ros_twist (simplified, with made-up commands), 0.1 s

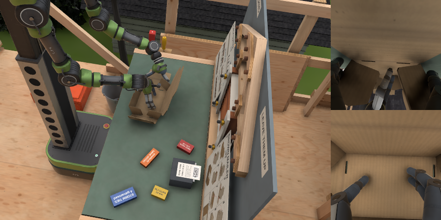R 539 -30 39, 36 -1 -93, 5 -100 4, 85, tips 0 -47 145, 12 53 147, -12 56 146. L 530 70 37, -7 -72 -69, 99 -12 1, 126, tips 0 94 134, 12 -92 136, -12 -95 133. Base. Camera 703 -1162 1472, -5 60 -80, 98 16 6

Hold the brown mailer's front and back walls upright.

right_twist: {linear: {x: -0.001, y: 0.001, z: 0.010}, angular: {x: 0.00, y: 0.00, z: 0.00}}
right_gripper: {position: 0.090}
right_thumb: {thumb_x: 0.000, thumb_y: 0.000, thumb_z: 0.000}
right_index: {index_x: 0.000, index_y: 0.000, index_z: 0.000}
right_middle: {middle_x: 0.000, middle_y: 0.000, middle_z: 0.000}
left_twist: {linear: {x: 0.004, y: 0.004, z: 0.020}, angular: {x: -0.01, y: -0.07, z: 0.00}}
left_gripper: {position: 0.126}
left_thumb: {thumb_x: 0.000, thumb_y: -0.033, thumb_z: 0.017}
left_index: {index_x: 0.000, index_y: 0.034, index_z: 0.014}
left_middle: {middle_x: 0.000, middle_y: 0.034, middle_z: 0.020}
cmd_vel: {linear: {x: 0.000, y: 0.000}, angular: {z: 0.00}}
